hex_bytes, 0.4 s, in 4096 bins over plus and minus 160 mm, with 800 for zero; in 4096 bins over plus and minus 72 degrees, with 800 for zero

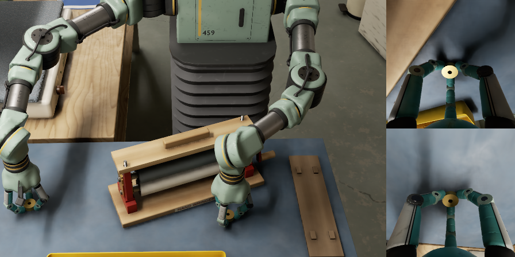R -417 1132 917, 0 100 0, -96 0 29, 26, tips 0 -20 146, 18 11 146, -18 11 146. L 99 1132 884, 0 100 0, 100 0 9, 25, tips 0 19 146, 19 -11 146, -19 -11 146. Base. Camera 1148, 0 68 73, 100 -1 0

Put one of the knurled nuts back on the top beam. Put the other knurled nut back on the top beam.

7E978C6A18027FC7A3EC080080A7F37F27FE7F38067F27F682E8106628007FA7F2ECE800800800800800800800800800800800800
